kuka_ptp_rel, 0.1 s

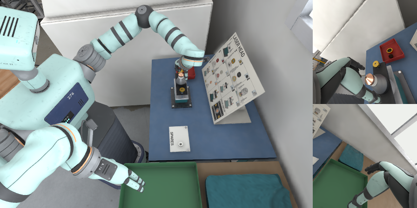R joints 118 71 -77 117 -126 99 -136, 480 -139 351, 0 0 -100, 100 0 0, 81, tips 13 -10 103, 18 89 104, 3 90 105. L joints 109 77 -108 91 -130 143 -62, 447 410 204, 0 0 -100, 82 -58 0, 52, tips 13 5 104, 13 -82 106, 5 -37 63. Torso joints 224. Base. Camera 636 -160 801, -32 48 -82, 91 41 -11

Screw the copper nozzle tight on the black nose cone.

L: PTP_REL {A1 -0.74, A2 -0.29, A3 0.68, A4 -3.42, A5 1.92, A6 2.50, A7 3.48}
L: GRIP(35.2)
L: SET_thumb({thumb_x 0.1, thumb_y -2.9, thumb_z 0.1})
L: SET_index({index_x 0.0, index_y 1.4, index_z 0.3})
